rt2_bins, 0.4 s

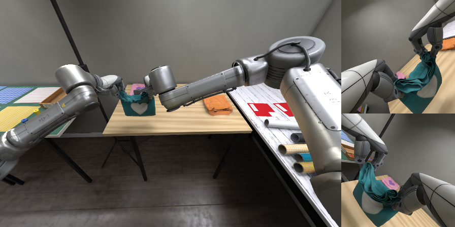R 670 86 233, 32 11 -94, 89 31 34, 0, tips 17 39 135, 22 57 136, 6 54 136, -11 51 132. L 671 220 233, 33 -11 -94, -89 31 -34, 2, tips 16 -37 136, 25 -54 136, 6 -56 136, -11 -51 131. Base. Camera 141 -1 560, 76 -2 -65, -3 -100 0

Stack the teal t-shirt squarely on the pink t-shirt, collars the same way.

0 127 132 128 128 128 128 255 128 128 128 128 128 128 128 128 128 128 128 128 127 133 129 128 128 128 255 128 128 128 128 128 128 128 128 128 128 128 128 128 128 128
